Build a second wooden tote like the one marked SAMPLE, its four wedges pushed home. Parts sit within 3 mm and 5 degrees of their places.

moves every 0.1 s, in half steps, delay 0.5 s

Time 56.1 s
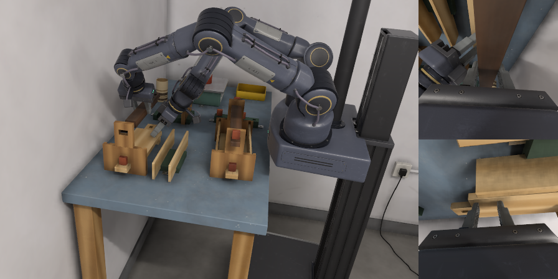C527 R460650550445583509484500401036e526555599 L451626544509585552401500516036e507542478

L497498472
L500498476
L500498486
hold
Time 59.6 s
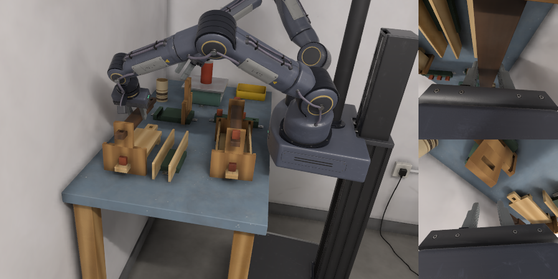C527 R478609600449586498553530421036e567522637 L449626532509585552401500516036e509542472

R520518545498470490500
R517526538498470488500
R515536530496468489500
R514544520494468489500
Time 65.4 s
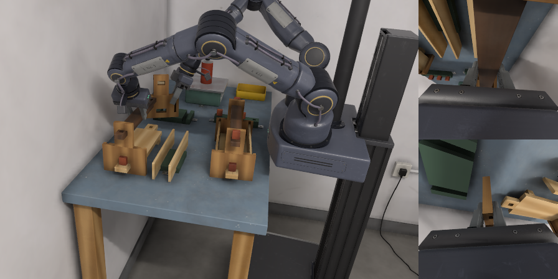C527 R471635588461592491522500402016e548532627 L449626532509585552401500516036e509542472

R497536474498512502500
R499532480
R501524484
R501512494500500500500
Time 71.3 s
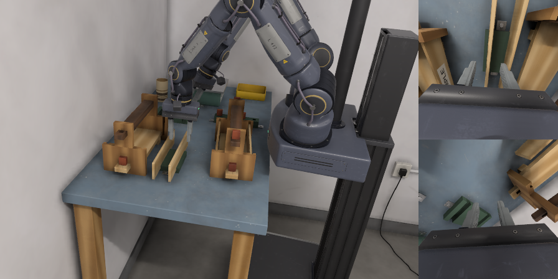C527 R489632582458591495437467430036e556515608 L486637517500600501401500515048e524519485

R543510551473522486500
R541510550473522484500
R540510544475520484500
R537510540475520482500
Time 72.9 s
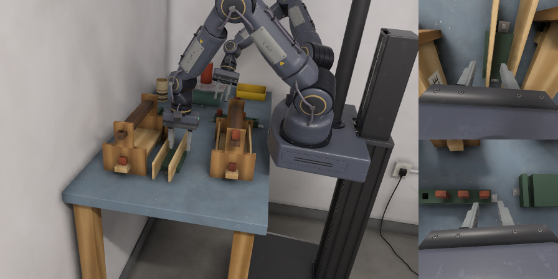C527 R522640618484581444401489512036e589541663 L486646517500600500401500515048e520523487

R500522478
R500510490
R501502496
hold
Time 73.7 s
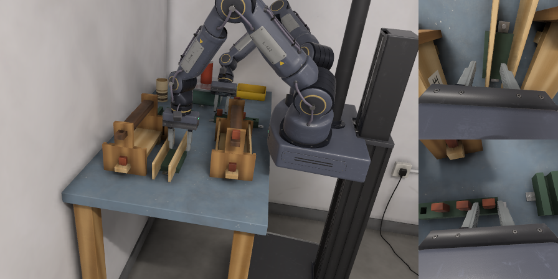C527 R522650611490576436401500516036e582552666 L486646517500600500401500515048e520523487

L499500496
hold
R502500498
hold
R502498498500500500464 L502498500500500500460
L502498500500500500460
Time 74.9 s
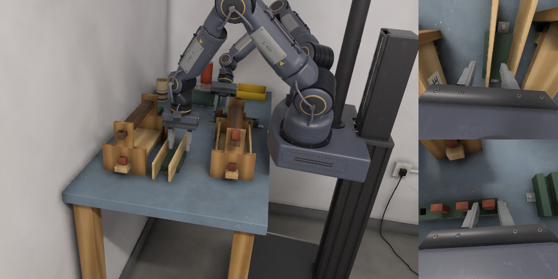C527 R522650610490576436401500516036e582552666 L486646516500600500401500515048e520523487

hold
hold
R502496498 L502496500
R502482498 L502480500
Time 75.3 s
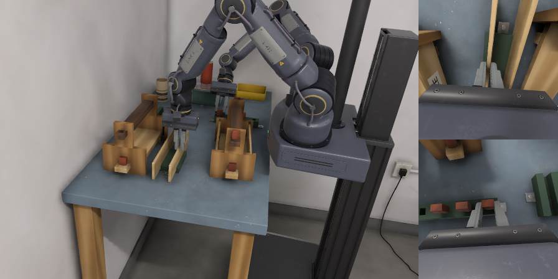C527 R522650610490576436401500516023e582552666 L486646516500600500401500516008e520523487

R502464498 L500460500
R502456500504500501500 L496438501
R498458498509502505500 L487422506
R485464495516504507500 L470410515
R470472489522506510500 L453408522
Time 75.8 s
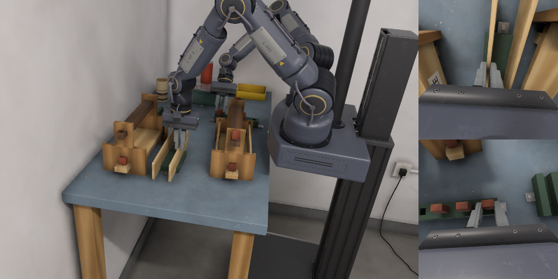C527 R522650610490576436401500516023e582552666 L486646516500600499401500516007e520523487

R448474479526506512500 L436416529498500500500
R428478470525504514500e445462453 L431432532496500501500
R410482461521502515500e433480455 L431452532
R401486458515502518500 L440476529
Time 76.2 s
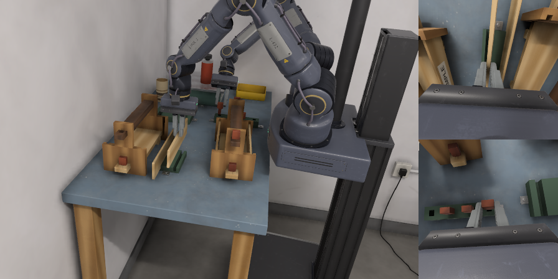C527 R521642610488579440401497517023e584544663 L483631518500600499401500516007e526517484

R399490455511500518500 L464512516
R398490453507498517500 L489538506
R400492450503498516500 L500540500498500502500
R402496450498498513500 L502528498
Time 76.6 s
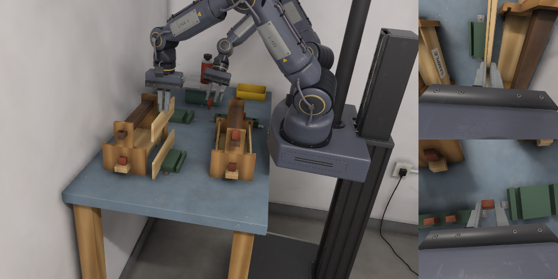C527 R511637606480586454403487519023e577534654 L471616523500600498401500516007e526517486

R406498447491496508500 L504514499
R409498443486494502500
R423502442479494496500e444584494 L502498500
R442504445474494492500
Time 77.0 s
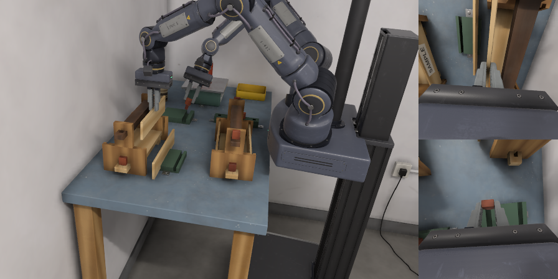C527 R485635595468587462405473517023e561534645 L463619528500600497401500516007e521522490

R464506456474494492500
R483508460479494494500
R493514461487496496500
R495520458
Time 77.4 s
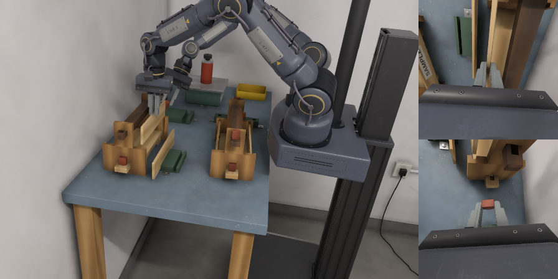C527 R467635585466583456406470516023e547544639 L463621528499600497401500516007e519523491

R496518464
R499514474
R500506488
hold
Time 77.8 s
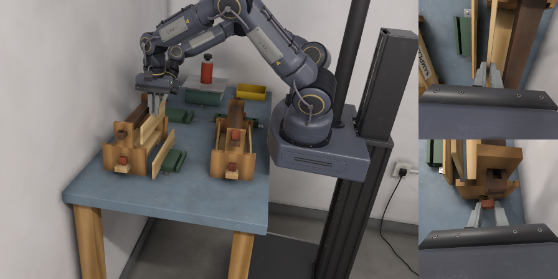C527 R458636575473576440404478516023e539559638 L463621528499600497401500516007e519523491

hold
hold
hold
L502506502500500498500
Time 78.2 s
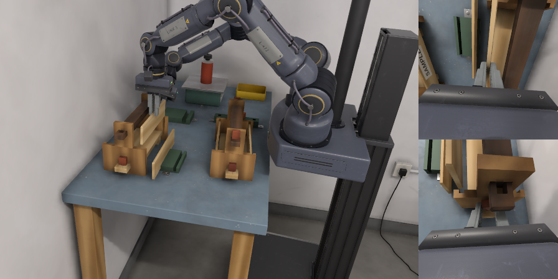C527 R456641567474575439403479515023e536563634 L463621527499600497401500516007e519523491

L500512502
R502504498 L501512504
R502508498498500500500 L503508504
R502508498 L505506505502500500500
R504502499 L503506504
R506498499 L502510500502500500500
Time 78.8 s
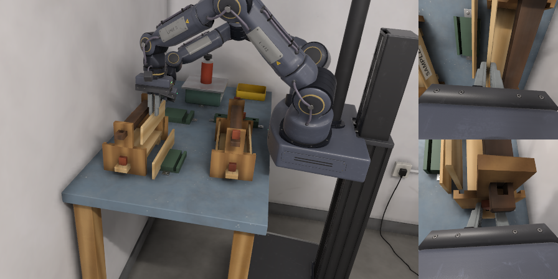C527 R456641567474575439403479515023e536563634 L463622528500600497401501516007e519523491

R508498499 L502516498504500499500
R506502499499500496500 L504526497
R502504500498500490500 L502534498
R498508500499500480500 L502540498
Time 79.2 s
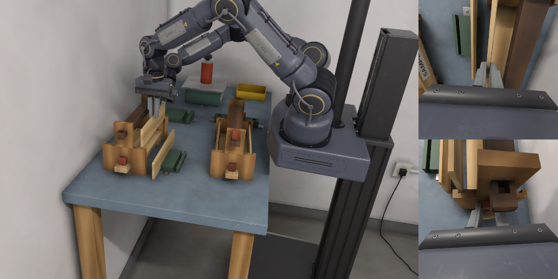C527 R456642567474574438403479516023e535565634 L463624529501600497401501516007e518525492

R494512499497500472500 L502542498
R492518499496500476500 L502538498
R494520499497500484500 L502534498
R498520498 L502528500
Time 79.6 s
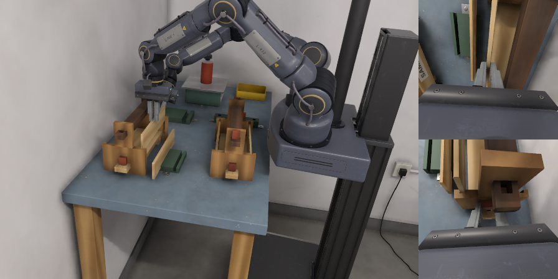C527 R457642566474574438403479516023e535564634 L463628528501600499401501516007e516526492

R500518498 L502520500
R502512500 L502510500
R502504500500500500500
hold
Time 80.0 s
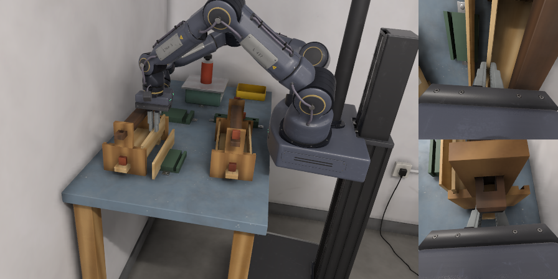C527 R455646567487576436401497516023e531570628 L463638528501600499401501516007e513530493

hold
R502504500500500500513 L502502500500500500519
hold
hold
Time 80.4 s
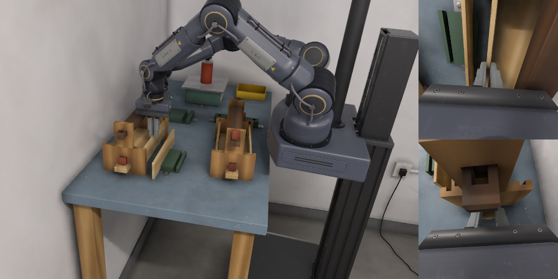C527 R455649566490576436401500516023e530573626 L463642528501600499401501516007e511533494

hold
R502500500
hold
R505494503 L504494499
R504482513 L502480500
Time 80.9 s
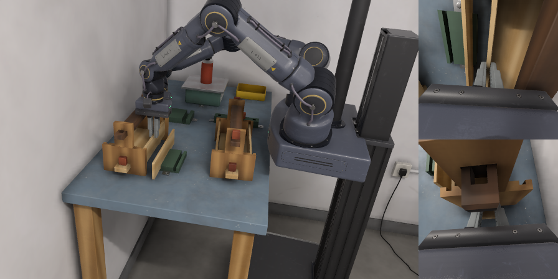C527 R455649566490576436401501516027e530573626 L463642528501600499401501516007e511533494

R506470523e509490517 L502462500
R507464531505500503500 L506454497503500506500
R510464533509502507500 L512458490504500510500
R518472533516504509500 L533478470501500508500
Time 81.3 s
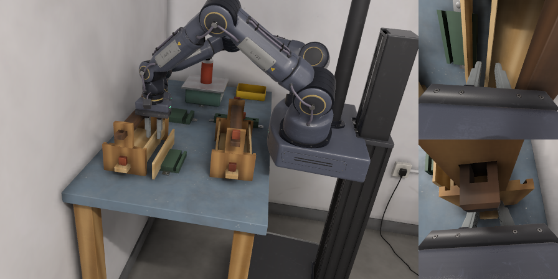C527 R455650566490576436401501516036e530573626 L463643528501600499401501516026e511533494

R531478539523506514500 L552498450501500506500
R553482548527508516500 L549516455500500498500
R572482554527508514500 L533530470498500490500
R585488558522506510500 L516542489
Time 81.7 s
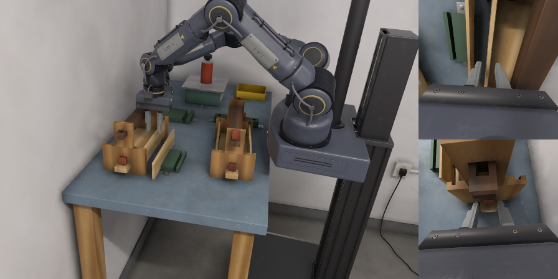C527 R455645571489577437401499516036e532570629 L463636528499600500401499516026e514529492

R594492559522504508500e563424522 L506546497
R597494556519502505500e562432516 L504538499
R599494554516502501500e560438508 L502526500
R603494553514502500500 L502514500
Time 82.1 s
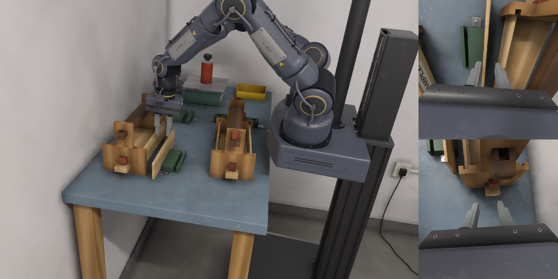C527 R464639581478585452403486520036e539554635 L472636519497600501401497516026e520523486

R602496551512502498500
R602498549509500494500
R602500549505500493500
R602502547501498492500
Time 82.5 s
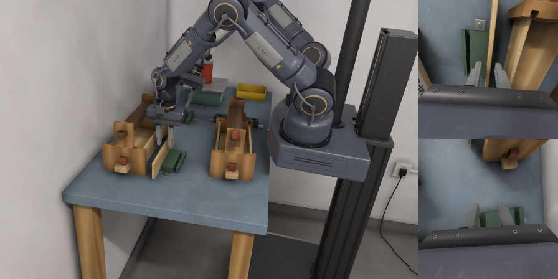C527 R484638594471590466405477520036e553536639 L473645518500600500401500516026e516527487

R603502545494498491500
R595504534488496488500
R586510528481496485500e568526553
R564514515477494484500
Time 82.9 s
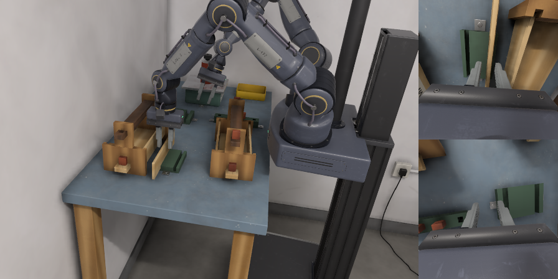C527 R503637603472592473405477519036e568524640 L473646518500600500401500516026e515528487

R545516504475494484500
R525520492478496488500
R509524484484498493500
R502534477493498495500
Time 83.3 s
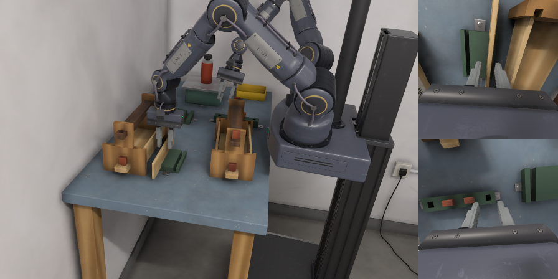C527 R524638613479593469403484519036e584522647 L473646518500600500401500516026e515528487

R499540474
R498534476
R499524484
R501512492
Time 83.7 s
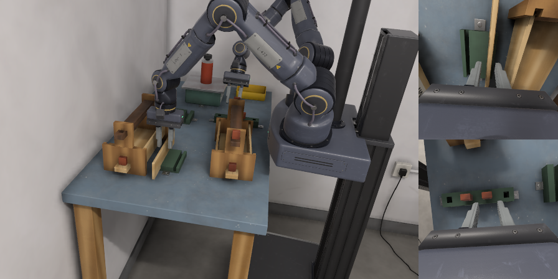C527 R535642614490587452401498517036e590531657 L473646518500600500401500516026e515528487

hold
hold
R502500500500500500464 L502500498500500500474
hold
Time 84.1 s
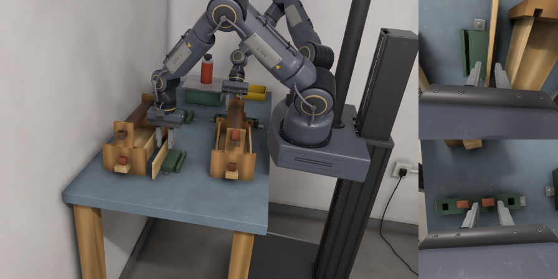C527 R534650609492586450401500516036e584537659 L473646518500600500401500516026e515528488

hold
hold
R502498498
hold
L502496500
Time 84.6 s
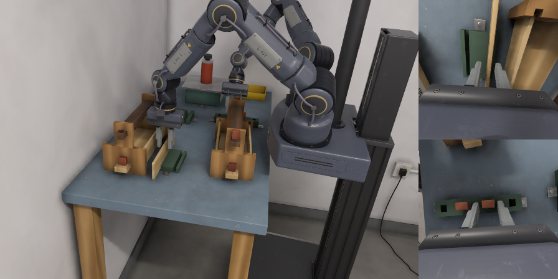C527 R534651609492586450401500516036e583539660 L473646518500600500401500516026e515528488

L502480500
L500460500
L500440498
R502496500 L498424498
R502480500 L496408501
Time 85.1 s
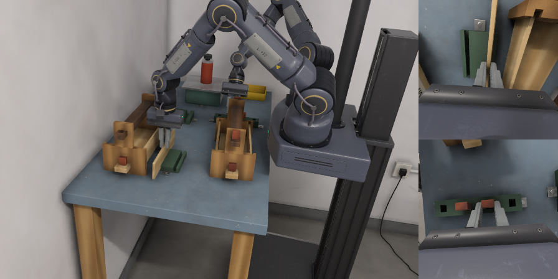C527 R534651608492586450401500516023e582539660 L473646518500600500401500516007e515528487

R502464500 L492394503
R500456498505500503500 L487390504
R495456497507502507500 L483392507
R481458493514504512500 L477396508
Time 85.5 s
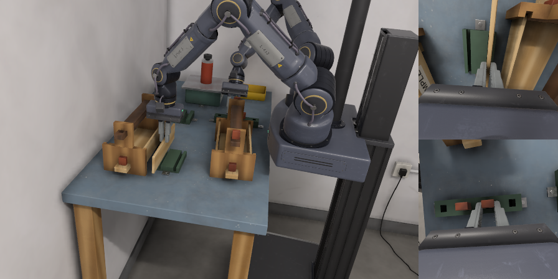C527 R534651608492586450401500516023e583539660 L473639518500600500401500516007e518524486

R463458488521504517500 L471398509
R441452478524504520500 L464398512
R423446467522504521500e471452440 L458404513
R410444461518502521500 L449410519498500500500
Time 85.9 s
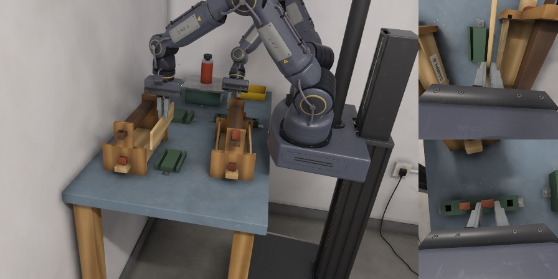C527 R534645609491587451401499516023e585533657 L471617519499600500401499516007e527517483

R408448459513502518500 L443426520
R405450456509502517500 L441448522
R407450455507500515500 L441474521
R409452455506500511500 L445502520498500500500
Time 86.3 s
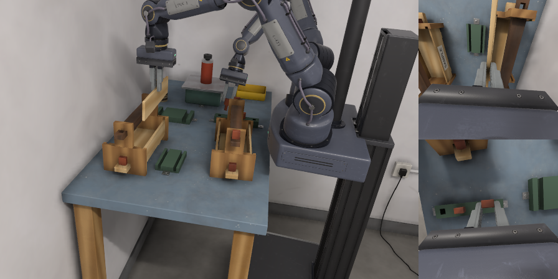C527 R528637607482591462402488518023e584522647 L466598521500600500401500516007e530514483

R409454453504500510500 L449526519
R407454453499498508500 L454554516
R409456453497498505500e447526487 L462576513498500502500
R408458449494498501500 L471594511
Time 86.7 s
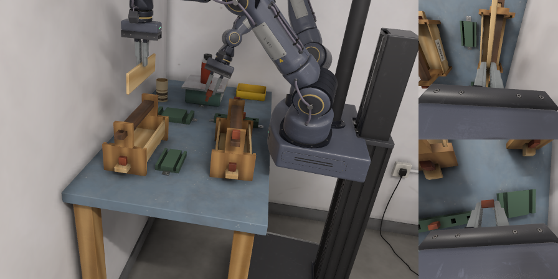C527 R506624597467591474406471517023e576515635 L452579526500600499401500516007e523519491

R412462448489496498500 L481600507
R418468447485494495500 L490600502
R426476450482494491500 L496592501
R446490459480494489500 L500574500
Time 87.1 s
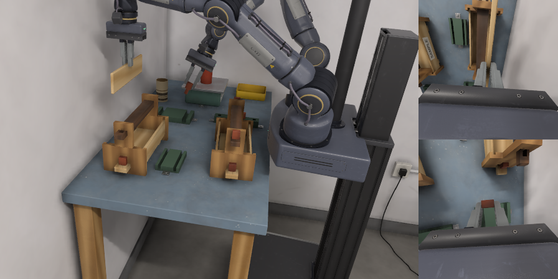C527 R488616589462589477408465516023e567516627 L442582530501600498401501516007e513531500

R466502469478494490500 L502558500
R484518478482496491500 L504540501
R493528483489498494500 L504528501
R500530486 L504512499
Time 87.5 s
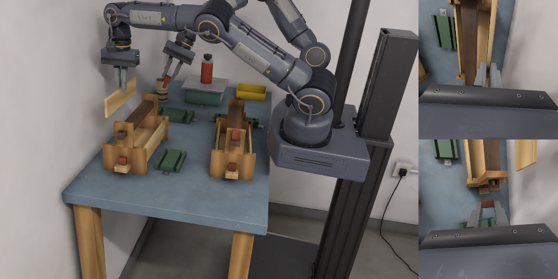C527 R466606577464588469407468516023e553524625 L435606532500600498401500516007e508540502

R500524490 L504502497
R503514493
hold
hold
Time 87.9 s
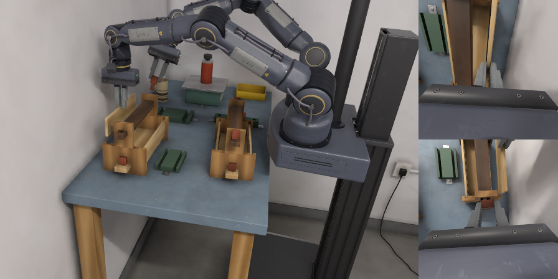C527 R457607569473585455404478516023e543535624 L435620532500600498401500516007e506544501

R502498502
hold
hold
L504498501
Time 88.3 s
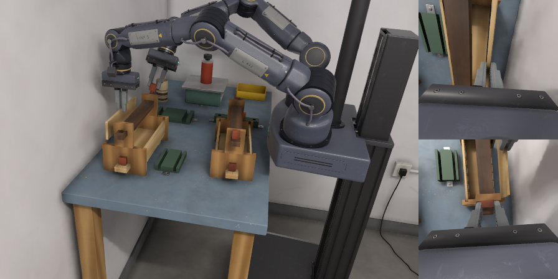C527 R456612567474584453403479516023e541538624 L435621532500600498401500516007e505544501

R502498502
hold
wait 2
L502504500
R502500500 L500510500500500498500
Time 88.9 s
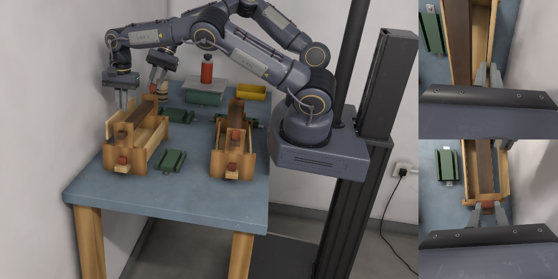C527 R456613567474584453404479516023e541538624 L435621532500600498401500516007e505544501

R502504500 L500512502
R500510500502500500500 L503508504
R502508500 L503504504
R506502497 L503504504
R508500499 L504510501502500500500
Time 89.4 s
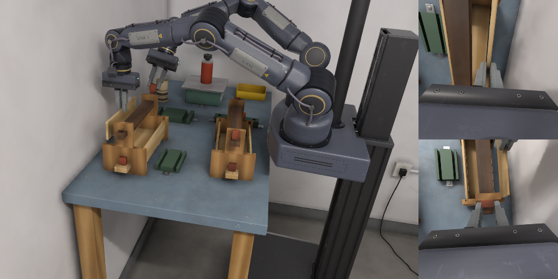C527 R456612567474584453404479516023e541538624 L435622532500600498401500516007e505544501

R508500499 L504518497504500499500
R506502499500500498500 L503528495
R502504500499500492500 L502534498
R496508501497500480500e474536488 L502540500
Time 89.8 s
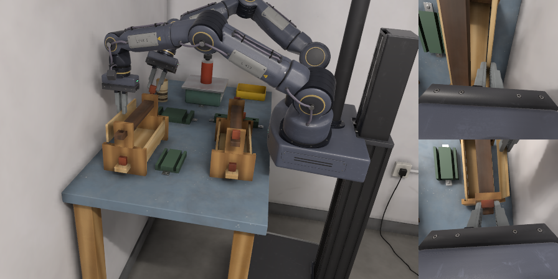C527 R456614567474585454403479516023e540539623 L435624533501600498401501516007e504546502

R494512499495500472500e462550478 L502540498502500502500
R494516499496500476500e461550476 L504540497
R496520499499500484500 L504534499
R498520500501500492500 L504526501
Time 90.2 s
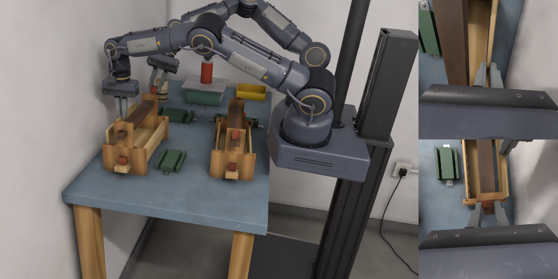C527 R457615567475585454403480516023e541539624 L435629532501600499401501516007e504548501

R502520498500500498500 L502520500
R502510500 L502510500
hold
hold
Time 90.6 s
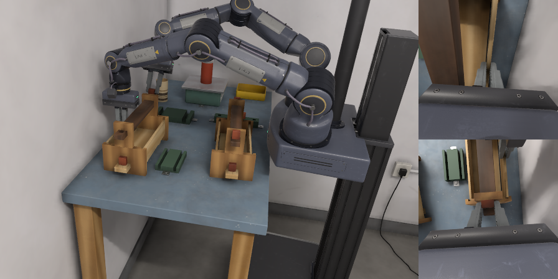C527 R455617567489587451401496516023e535547620 L435637532501600500401501516007e502552501

R504506499500500500513 L502500500500500500529
hold
hold
hold
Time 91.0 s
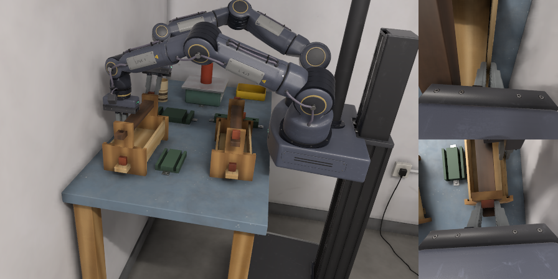C527 R455621567491587451401500516023e533550619 L435642532501600500401501516007e501554501

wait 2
L504496499
hold
R503488506 L502486500
R503472516 L502466500
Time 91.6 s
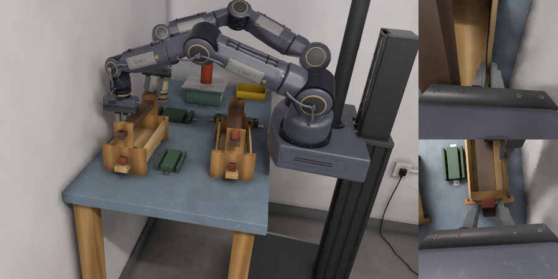C527 R455621567492587451401500516036e532550619 L435642532501600500401501516009e501555501

R506460523502500502500 L502444502
R509456527507502503500 L502428502
R510460533513506506500 L502422500
R516464544522510508500 L504432501502500502500
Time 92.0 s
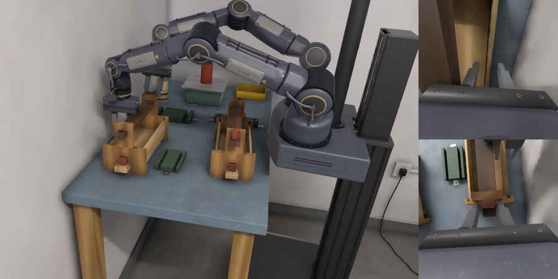C527 R455622567492587451401500516036e533550619 L435642532501600500401501516036e501554501

R524466559526516512500 L507446507509500507500
R535464575524522512500 L511456514516500511500
R543462586520526513500e569432524 L525462524519500515500
R549464593516530511500e575438525 L543464539519500517500
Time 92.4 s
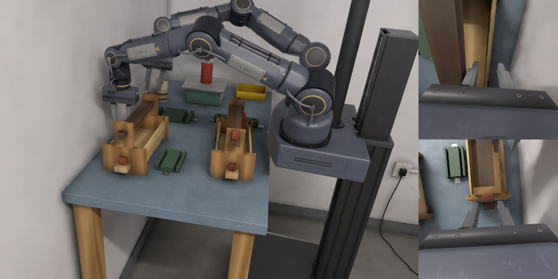C527 R456616570491587452401499516036e535546620 L435634532501600500401501516036e503549501

R551466597512530510500e577444521 L564468552515500516500
R553468594508530511500e576450517 L577474560510500512500
R553468594506530511500e578456517 L585480566506500511500
R555468594502530510500 L587486570502500510500
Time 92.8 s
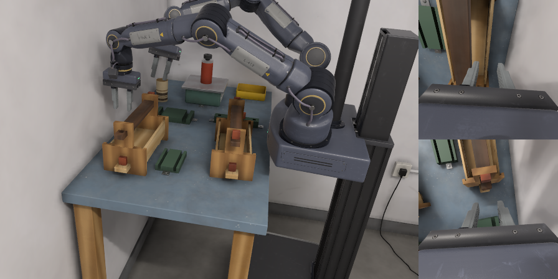C527 R460607584479593470405487527036e546531623 L436620534496600507401495516036e507540497

R555470594499532508500 L591492569499500508500
R554472590495530509500 L589496566499498504500
R555470592493530509500 L591500565497498505500
R556470590489528508500 L589504566495500505500
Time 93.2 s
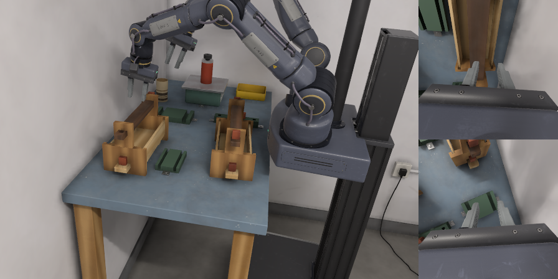C527 R471600604466593485414476546036e563518627 L448613544485597518403482515036e517526492

R556472588485528507500 L589508566492500503500
R556470590483526505500 L591512565492498501500
R556470588478524502500 L591514565492498501500
R555470584475520498500 L590516563490498502500
